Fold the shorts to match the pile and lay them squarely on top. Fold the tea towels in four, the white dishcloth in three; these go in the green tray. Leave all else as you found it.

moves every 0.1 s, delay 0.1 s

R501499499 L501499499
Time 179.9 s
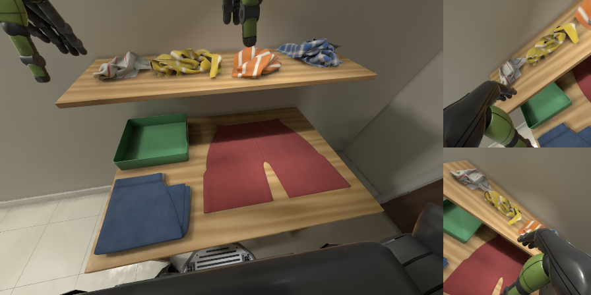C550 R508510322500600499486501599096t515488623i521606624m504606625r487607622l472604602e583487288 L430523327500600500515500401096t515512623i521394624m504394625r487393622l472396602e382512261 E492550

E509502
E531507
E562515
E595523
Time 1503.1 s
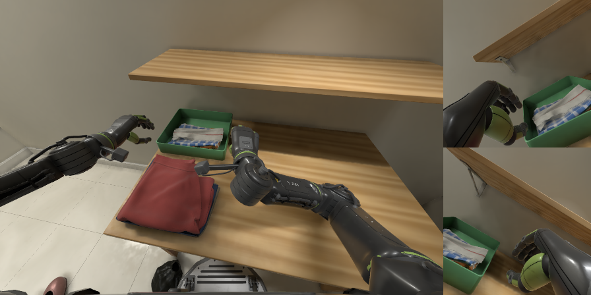C546 R512585344494578563512438578027t515526624i521568625m504568625r488568622l473571609e580599299 L435585358525578558488562422028t515475624i521432625m504432625r487432622l473430609e369560255 E500546

R510502498498500500500t500482500i500518500m500516500r500518500l500518500 L499498497t500518500i500481500m500484500r500484500l500481500
R512503497497500500500t500471500i500529500m500523501r500529500l499524498 L498498497500499501500t500529500i500471500m500477501r501475501l500473497
R511503498497499500500t501469499i500531499m500528501r500525501l500523494 L498499497499499501500t500528500i500472500m500472501r501473500l500476494
R511503498498499500500m500524499r500518499 L498499497499499500500t500519499m500477500r500480499l500485494
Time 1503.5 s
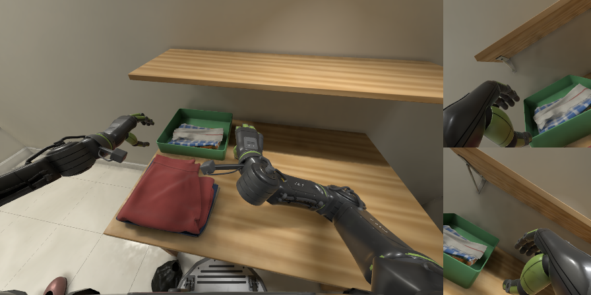C546 R516586344493580559511441580080t515499625i521597626m504591627r488595623l472594607e584599297 L434585357524578557488561422081t515501625i521403626m504408627r488407623l472403606e369559254 E500546

R512503498498499500500t500489498i500509498r500510499l500510495 L498499497499499500500t500511498r500488499l500492496
R512503498497499501500r500507499e514497494 L498499497i500496499m500494499r500493499
R513503498497500501500m500502500e514496494 L498498497499499500500r500496500
R514504498497500500500r500502500 L497499497
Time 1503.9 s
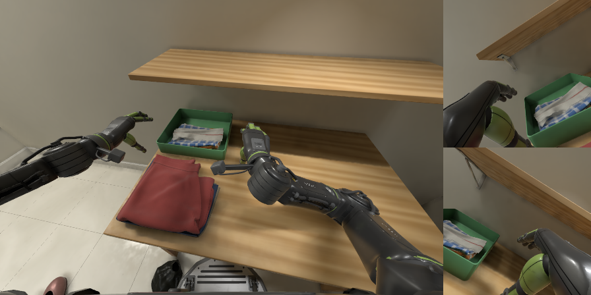C546 R521588343492582556511445583096t515488623i521604625m504606625r487606622l472604602e590598294 L432585356523579557490560421096t515512623i521394624m504394626r488394622l472396602e368558252 E500546

R514504498497499500500 L497499497500499500500
R514504498497499501500 L497499496499498501500
R514504498497499501500 L497499496
R515504498497499500500 L497499497499499500500
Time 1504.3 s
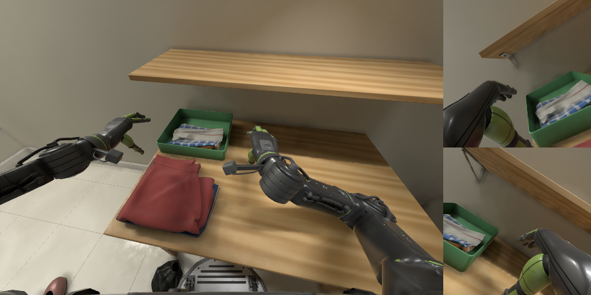C546 R527590342491585552510449585096t515488623i521604625m504607625r487607622l472604602e596598289 L430585355522580556491559420096t515512623i521394624m504394626r488393622l472396602e368557251 E500546

R516504498496499500500 L497499497499499500500
R516505498496499500500 L497498496499498500500
R516505497496499501500 L497498496
R516504497497499501500 L497499496499499500500
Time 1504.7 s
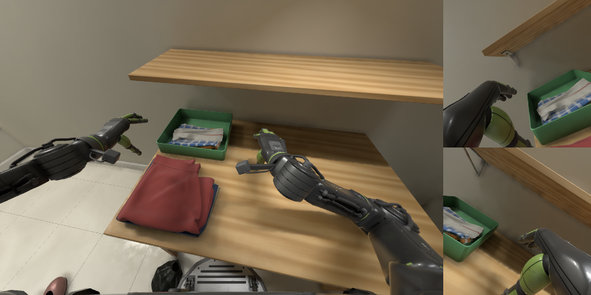C546 R534593341490588547509454588096t515488623i521604625m504607625r487607622l472604602e604596284 L429585354521581556493558419096t515512623i521394624m504394626r488393622l472396602e368555249 E500546

R516505498497499500500 L497499496499499500500
R516505498496499500500 L497499497499498501500
R516505498496499501500e518489487 L496499497
R516504498497499501500e518488487 L496499497499499500500
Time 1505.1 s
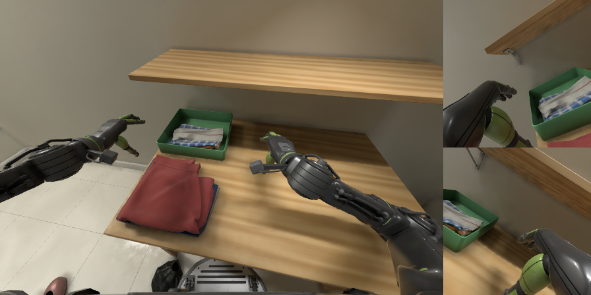C546 R540596340489590541507459591096t515488623i521604625m504607625r487607622l472604602e612593278 L427585353519581555494557418096t515512623i521394624m504394626r488393622l472396602e367554247 E500546

R515504498497499500500e516489487 L497499496499499500500
R515505498496499500500 L497499496499499500500
R515505499496499501500 L497499497499498500500
R514504499497499501500 L497499497
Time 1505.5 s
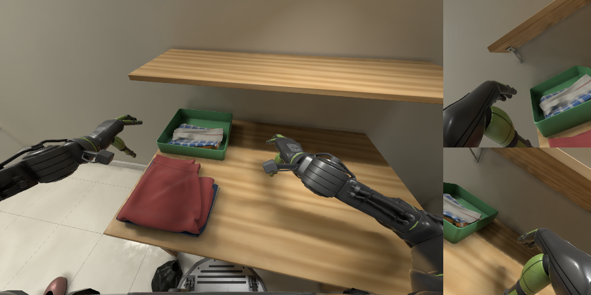C546 R547598339487592536506464593096t515488623i521604625m504607625r487607622l472604602e619588272 L425585351518582554496555417096t515512623i521394624m504394626r488393622l472396602e367552246 E500546

R513504498497500500500 L497499497
R513504498497500500500 L496500497499499500500
R512503499497499500500 L497499498
R512503498497499500500 L497498498499499500500
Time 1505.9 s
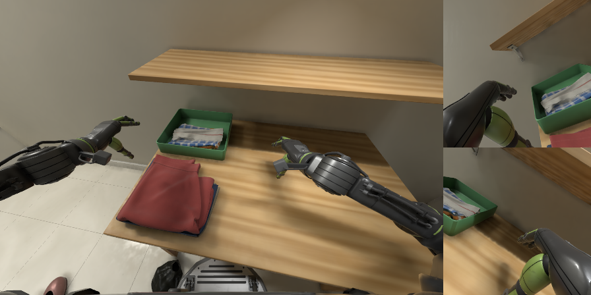C546 R552600339487594532505469595096t515488623i521604625m504607625r487607622l472604602e623583267 L423585350517583553497555416096t515512623i521394624m504394626r488393622l472396602e367551244 E500546

R512504498498499501500 L497499497
R512503499498499501500 L497499497499499501500
R511503499497500500500 L498499498
R510503499497500500500 L498499498500499500500
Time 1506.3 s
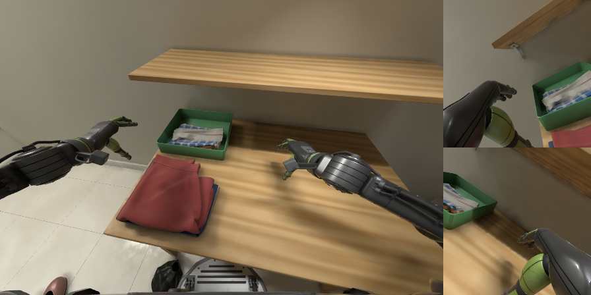C546 R557602338486595528505473596096t515488623i521604625m504607625r487607622l472604602e627578262 L422585349516584553498554416096t515512623i521394624m504394626r488393622l472396602e367549243 E500546

R509503499 L498500498
R506501499499499500500 L499500498499499500500
hold
hold
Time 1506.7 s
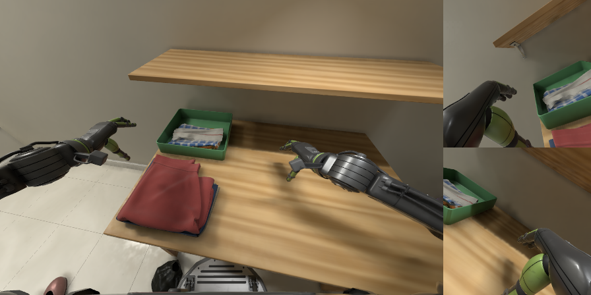C546 R559602337486596526504474597096t515488623i521604625m504607625r487607622l472604602e629576259 L421585349515584552499553415096t515512623i521394624m504394626r488393622l472396602e367549242 E500546

R500500500
hold
L500499500
R500501500
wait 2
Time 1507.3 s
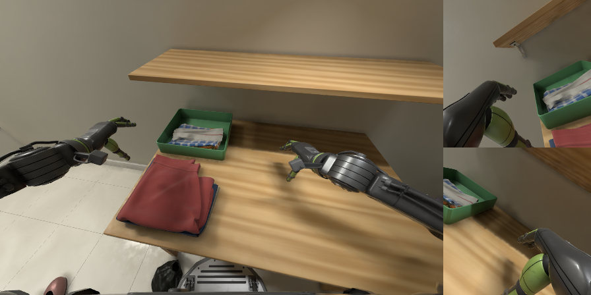C546 R559603337486596526504474597096t515488623i521604625m504607625r487607622l472604602e629576259 L421585349516584552499553415096t515512623i521394624m504394626r488393622l472396602e367549243 E500546

R500500500
hold
hold
hold
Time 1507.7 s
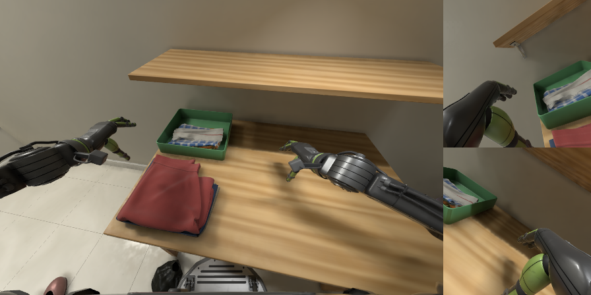C546 R559603337486596526504474597096t515488623i521604625m504607625r487607622l472604602e629576259 L421585349516584552499553415096t515512623i521394624m504394626r488393622l472396602e367549243 E500546

hold
hold
hold
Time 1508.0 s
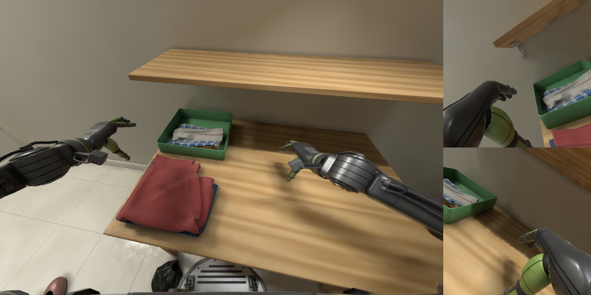C546 R559603337486596526504474597096t515488623i521604625m504607625r487607622l472604602e629576259 L421585349516584552499553415096t515512623i521394624m504394626r488393622l472396602e367549242 E500546

hold
hold
hold
hold
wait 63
done
